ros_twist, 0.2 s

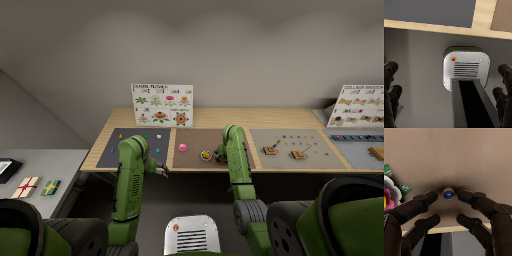R 439 -212 27, 0 0 -100, -16 -99 0, 25, tips 19 -20 147, 18 20 147, -18 19 146, -18 -19 147. L 344 182 103, 0 0 -100, 0 -100 0, 126, tips 18 74 147, 18 -74 147, -18 -74 147, -18 74 147. Base. Camera 108 -5 742, 63 -4 -78, -6 -100 0

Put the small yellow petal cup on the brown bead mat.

right_twist: {linear: {x: 0.020, y: 0.050, z: 0.096}, angular: {x: 0.00, y: 0.00, z: 0.00}}
right_gripper: {position: 0.025}
right_thumb: {thumb_x: 0.000, thumb_y: 0.000, thumb_z: 0.000}
right_index: {index_x: 0.000, index_y: 0.000, index_z: 0.000}
right_middle: {middle_x: 0.000, middle_y: 0.000, middle_z: 0.000}
right_ring: {ring_x: 0.000, ring_y: 0.000, ring_z: 0.000}
left_twist: {linear: {x: 0.000, y: 0.000, z: 0.000}, angular: {x: 0.00, y: 0.00, z: 0.00}}
left_gripper: {position: 0.126}
left_thumb: {thumb_x: 0.000, thumb_y: 0.000, thumb_z: 0.000}
left_index: {index_x: 0.000, index_y: 0.000, index_z: 0.000}
left_middle: {middle_x: 0.000, middle_y: 0.000, middle_z: 0.000}
left_ring: {ring_x: 0.000, ring_y: 0.000, ring_z: 0.000}
cmd_vel: {linear: {x: 0.000, y: 0.000}, angular: {z: 0.00}}
